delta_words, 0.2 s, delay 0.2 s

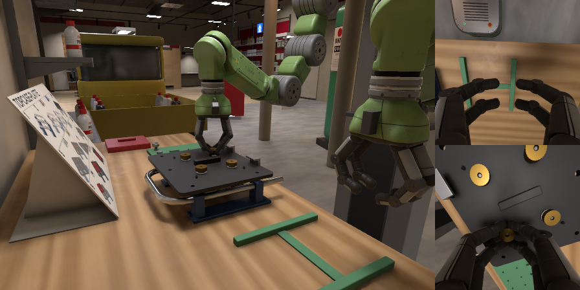R -12 215 709, 0 100 0, -99 0 -11, 1, tips 19 -10 146, 18 7 145, -18 8 145, -18 -7 145. L 239 190 377, 0 100 0, 47 0 -88, 24, tips 18 20 131, 18 -20 131, -18 -20 131, -18 20 130. Base. Camera 302, 0 28 96, 100 0 0

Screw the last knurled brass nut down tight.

R right 1 ccw 45 open 13t500494501i500509501m500506501r500492501 L right 0 tipaway 0 open 1t500501499i500500500m500499500r500501500 B500500500
